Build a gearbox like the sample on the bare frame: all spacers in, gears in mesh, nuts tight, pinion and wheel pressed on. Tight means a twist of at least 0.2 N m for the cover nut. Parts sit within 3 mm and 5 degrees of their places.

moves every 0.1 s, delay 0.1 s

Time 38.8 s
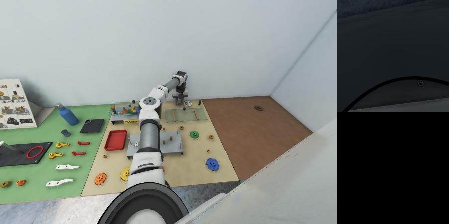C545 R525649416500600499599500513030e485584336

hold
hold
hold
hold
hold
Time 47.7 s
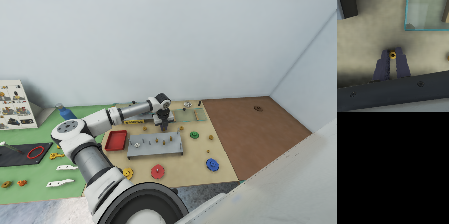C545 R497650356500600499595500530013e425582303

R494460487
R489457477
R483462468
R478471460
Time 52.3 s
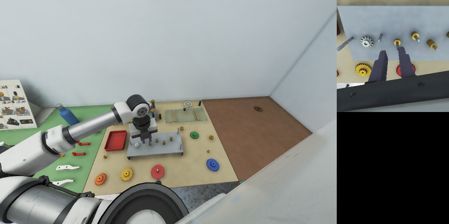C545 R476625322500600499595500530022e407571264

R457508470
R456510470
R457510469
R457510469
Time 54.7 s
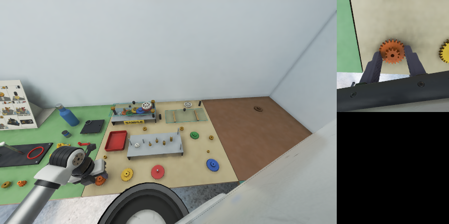C545 R427648288501600500594499535043e420591197

R500500500500500500460
R500500500500500500460
R500500500500500500460
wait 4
R500500500500500500469
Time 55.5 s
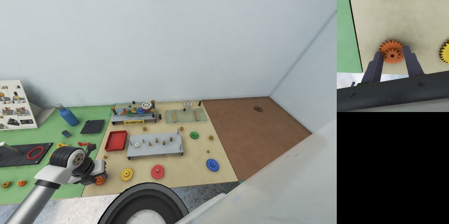C545 R427648288501600500594499535031e420591197

hold
hold
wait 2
R500487500500497500500
R502473502500494500500
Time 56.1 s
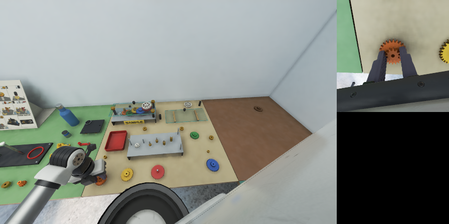C545 R427648288501600500594499535025e420591197

R508462507500490500500
R514457512500485500500e489482516
R521459519500483500500e484480526
R527465526500483499500
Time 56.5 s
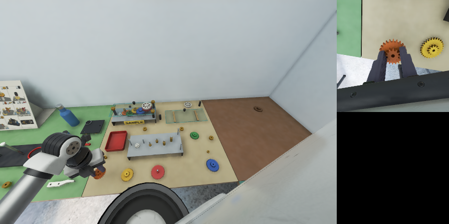C545 R431632291500600500586500551025e417585201

R533474531500482499500
R536479533500482499500
R537485534500483500500
R538488535500482500500
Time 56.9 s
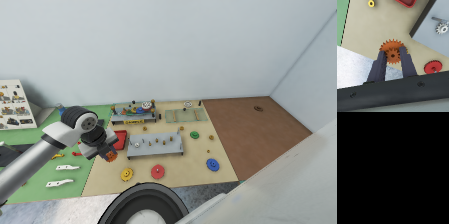C545 R445620304500600499570500572025e409573219

R538490535500482499500
R538491535500482499500
R538494534501483500500
R536499532501483500500
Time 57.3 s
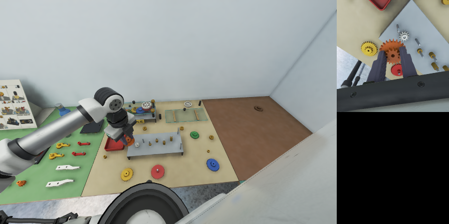C545 R461616319500600499548501588025e407564244

R527511524501485499500
R516523515500488499500
R506524507500492500500
R501518502501495500500
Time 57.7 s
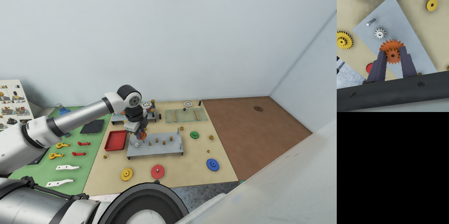C545 R471622328501600498529501596025e409560262

R500509499
R500503499
hold
hold
R499501500
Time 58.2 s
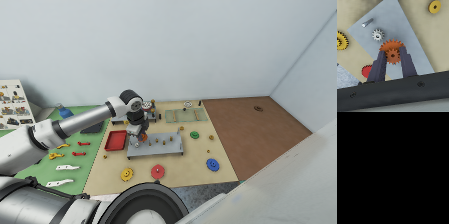C545 R471625328501600500527500596025e408562262

R499503499
R499504499
R500504499
R500505500
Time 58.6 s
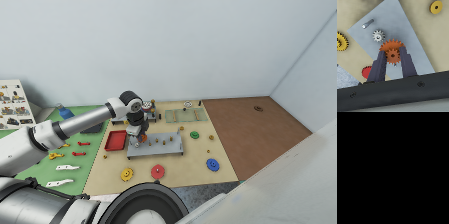C545 R471626327501600500527500596025e408563262

R500505500
R500505500
R500505500
R500506500
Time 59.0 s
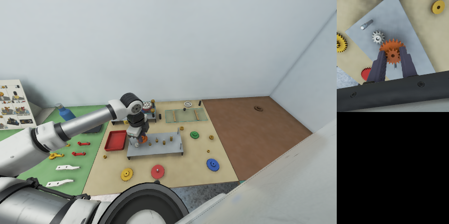C545 R471629327501600500527500596025e408564262

R500506500
R500505500
R500505500
R500505500
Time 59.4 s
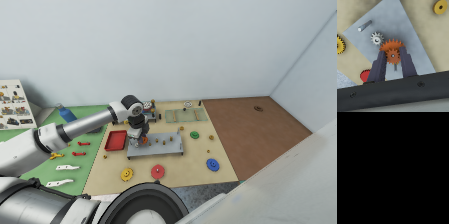C545 R471631327501600500527500596025e408565262

R500506500
R500506500
R500505500
R500505500
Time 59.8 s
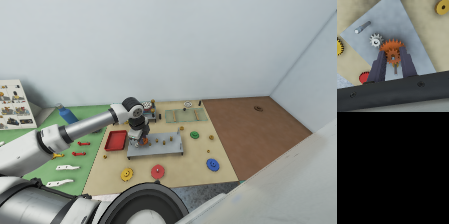C545 R471633327501600499527500596025e408566263

R500506500
R500506500
R500505500
R500504500
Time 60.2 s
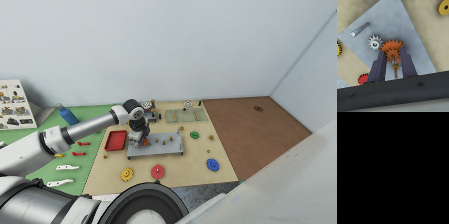C545 R471636327501600500527500596025e408567263

hold
hold
R500501500500500500514
R500501500500500500510
hold
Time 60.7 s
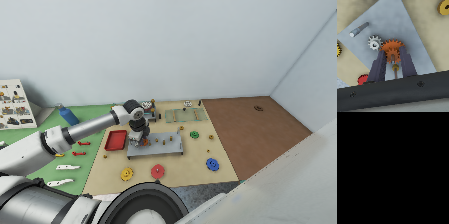C545 R471636327501600499527500596028e408567263

R500500500
hold
hold
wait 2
R500487500
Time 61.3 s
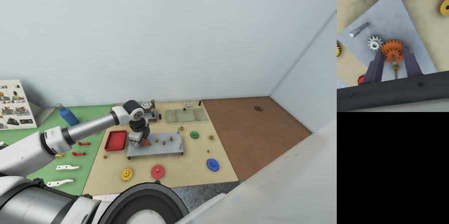C545 R471637327501600499527500596035e408567263

R501473500
R506462501500503500500
R514458503499505500500
R528466508499507500500
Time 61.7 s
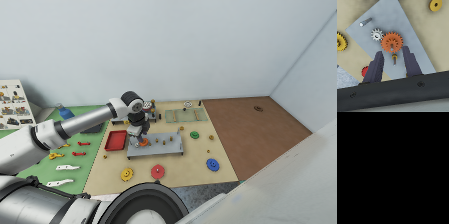C545 R472627327501600500528500596035e409563263

R541478511500509500508
R549490513500509500500
R551497513500509500500
R551500513500509500500
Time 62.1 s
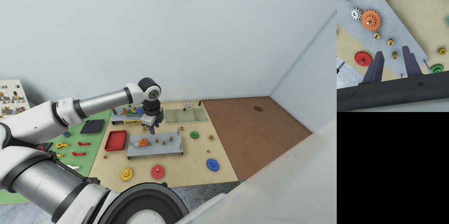C545 R487616332500600499539501592035e415556278

R551500513500509499500
R551500513500508499500
R551501514500508500500
R551503513500509500500
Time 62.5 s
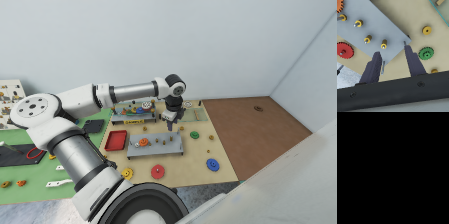C545 R509616337500600499551501586043e427554299

R550507513501509499500
R547514513501509499500
R544521512500509500500
R537531510500508500500
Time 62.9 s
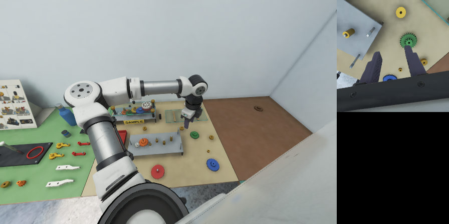C545 R533621343500600499563501577043e444555316

R528538507501508499500
R517539504501507499500
R508536502500506500500
R502527501500504500500
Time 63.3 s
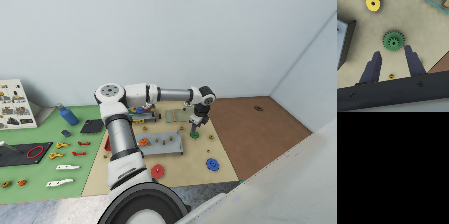C545 R543634346500600499571501571043e456563325

R500518501500503500500
R500509500
R500503500
hold
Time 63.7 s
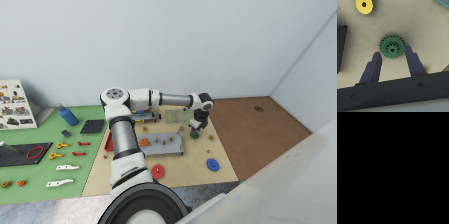C545 R544643346499600499574501567043e457567327

hold
R499506500
R499511499
R499512499500499500500
R500509500
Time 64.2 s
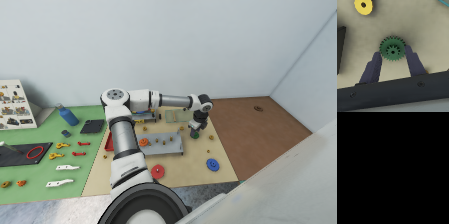C545 R543645346499600499574501567043e457568327

R500506500
R500504500
hold
hold
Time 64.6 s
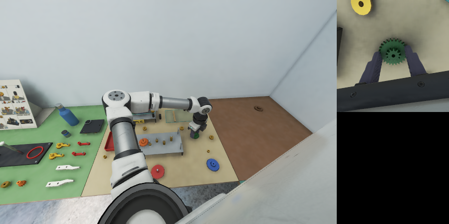C545 R543648346499600499573501568043e457570327

R500500500500500500460
R500500500500500500460
R500500500500500500460
hold
R500500500500500500462
hold
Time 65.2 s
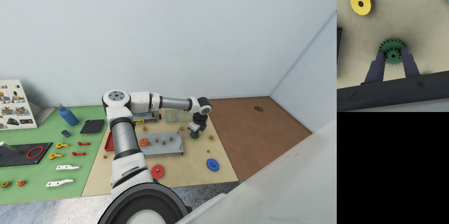C545 R543648346499600499573501568026e457570327

hold
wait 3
R499487500
R498472500500498500500
R495459498500495500500
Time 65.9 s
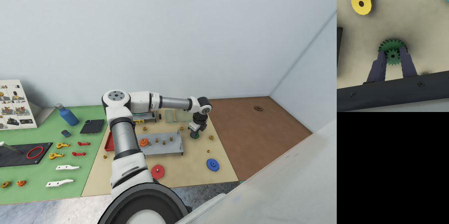C545 R543646346500600499573501568025e457569327

R491453496500494500500
R483452494500493500500
R474456491500493500500e474480480
R465463488500493500500
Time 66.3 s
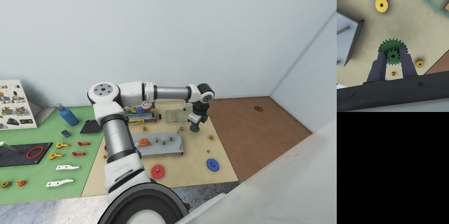C545 R539627344500600499567501574025e452558322

R459472486499493500500
R455482484499493500500
R452489483499492500500
R450494483500492500500
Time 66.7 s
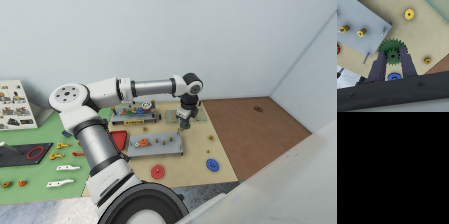C545 R522615339500600499559500581025e437554309

R449498483500493500500
R449500483499493501500
R449501483499493501500
R450505483500493501500
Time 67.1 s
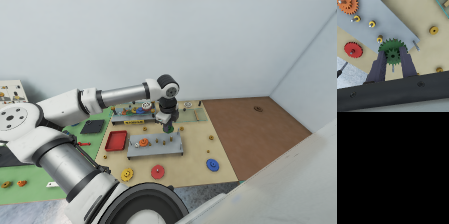C545 R501614331501600499550500587025e420555289

R454509484500493500500
R466519488499493500500
R480527493499494501500
R491526497500497501500
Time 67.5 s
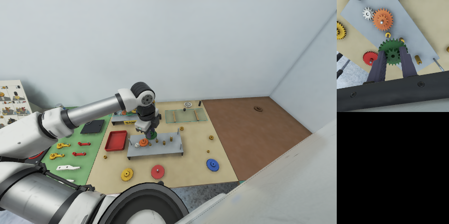C545 R482618325501600499540500592025e411560269

R497518500
R500509500500499500500
R501503500
hold
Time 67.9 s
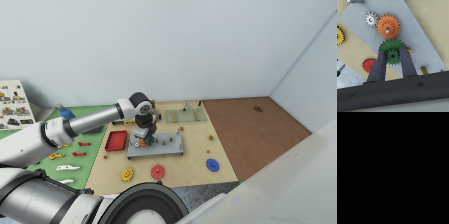C545 R480626324500600499537501593025e409563268

hold
R500500500
R500501500
R500503500
R500504500
R500504500
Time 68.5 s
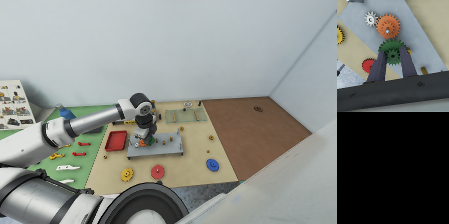C545 R480627324500600499537501593025e409564268

R500505500
R500505500
R500506500
R500505500
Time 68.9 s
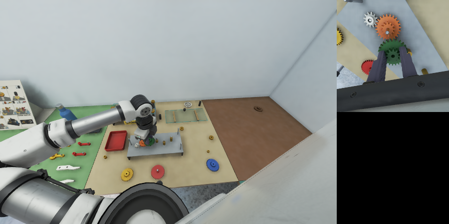C545 R480629324500600499537501593025e409564268

R500505500
R500505500
R500505500
R500505500
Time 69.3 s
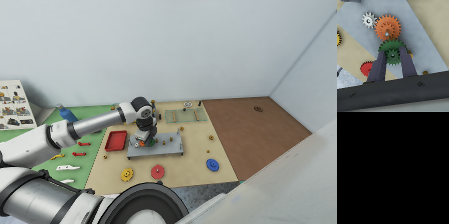C545 R480631324500600499537501593025e409565268

R500505500
R500505500
R500505500
R500505500
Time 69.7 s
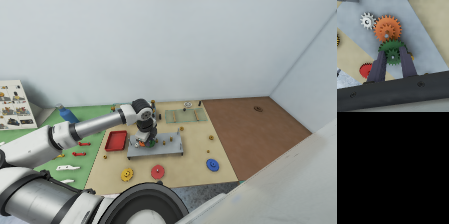C545 R480633324500600499537501593025e409567268

R500505500
R500504500
R500502500
hold
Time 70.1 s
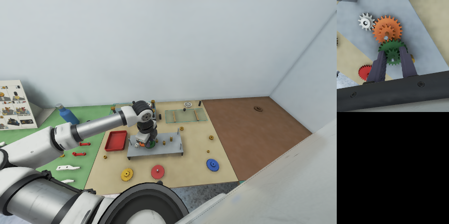C545 R480635324500600499537501593025e409568269

hold
R500500500500501500514
R500500500500501500510
R500500500500500500500
hold
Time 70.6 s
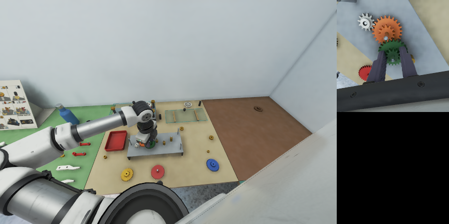C545 R480635324500600499538501593025e409568269

hold
hold
hold
hold
R500486500
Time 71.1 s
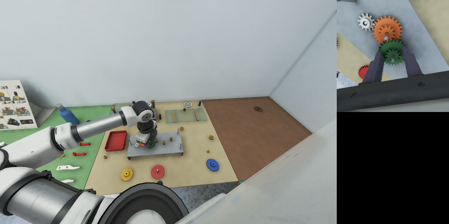C545 R480635324500600499537501593035e409568269

R500470502500501500500
R497460512500506500500
R493460524500512500500
R490472539500515500500
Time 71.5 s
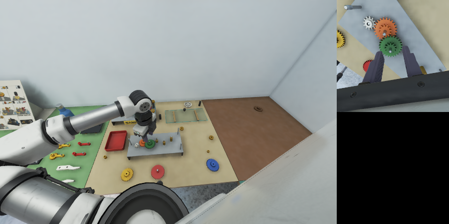C545 R479622328500600499543501590035e410563269

R487486550500516500495
R485496555500516500500
R485500556500516500500
R485501556500516500505
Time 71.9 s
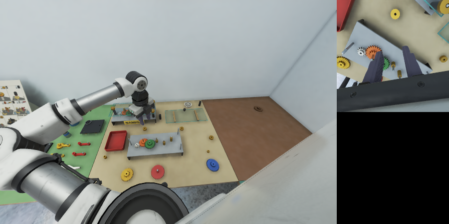C545 R473617349501600499563501578035e413562279

R485501556501516500500
R485501556501516501500
R485501556501516501500
R485501556501516501500
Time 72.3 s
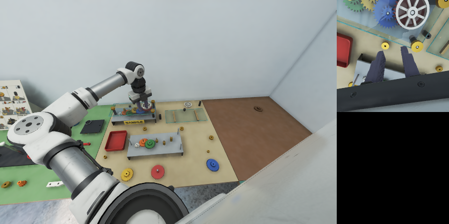C545 R468617370501600498578500563030e420565294

R485503556501516500500
R485508555501516500500
R485516553501516501500
R487527547501516501500
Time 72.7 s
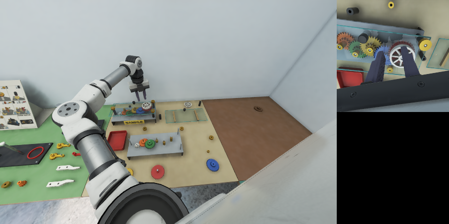C545 R461619397501600498592500540030e432567309

R489536540501515501500
R492542527501514501500
R496541514501512501500
R498533506501508501500
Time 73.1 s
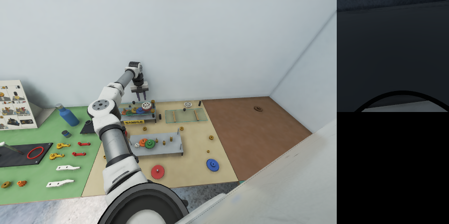C545 R457631410501600498598499521030e446575322

R499522502501505501500
R500512500
hold
hold
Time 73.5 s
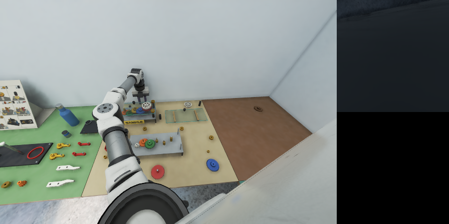C545 R457642412500600499599500513030e447580323

hold
R499505501
R499510501
R500513501
R500513501
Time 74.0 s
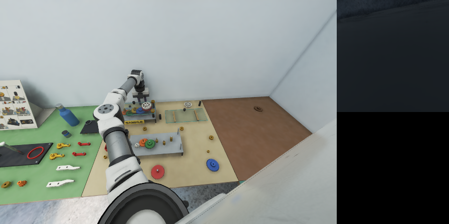C545 R456645412500600499599500513030e448581323

R500509500
R501505500
hold
hold
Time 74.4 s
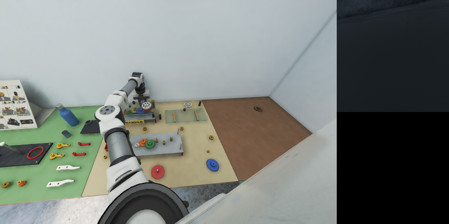C545 R457648412500600499599500513030e448583323

R500500500500500500470
hold
hold
hold
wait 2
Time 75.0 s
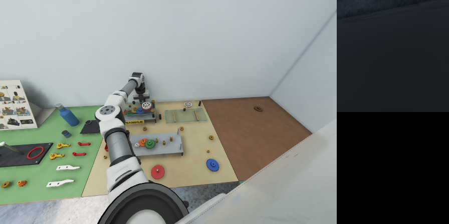C545 R457648412500600499599500513013e448583323

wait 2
R500486500
R500470500500499500500
R500456499500498500500
R501450495500498500500
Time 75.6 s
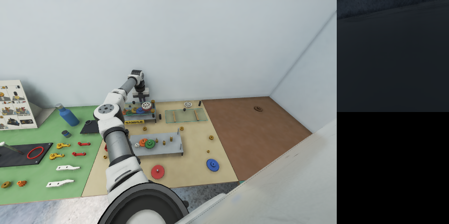C545 R457644412500600499599500513013e448580323

R503449485500498499500
R504455473500497499500
R506468460
R508480451499498500500
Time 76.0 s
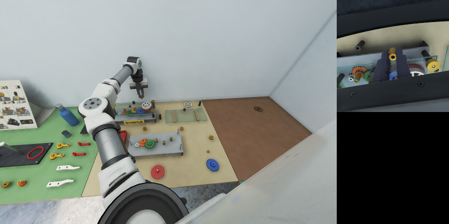C545 R458621406500600500599500517013e441569317

R510491445499497500500
R510497444499497499500e466500461
R510500444499497499500
R510501444
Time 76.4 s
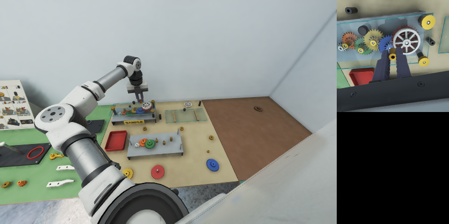C545 R461616387499600500598501520013e425566301

R510501443499498499500
R510501443499497499500
R510501444499497499500
R510501444499498500500
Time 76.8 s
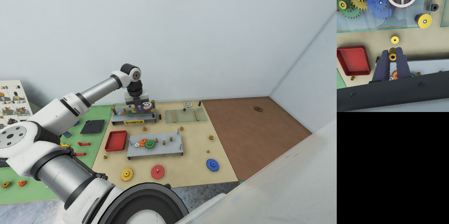C545 R465616360500600500597500524013e415565285

R510501444499498500500
R510503446499497499500
R508512457
R506521470499498499500
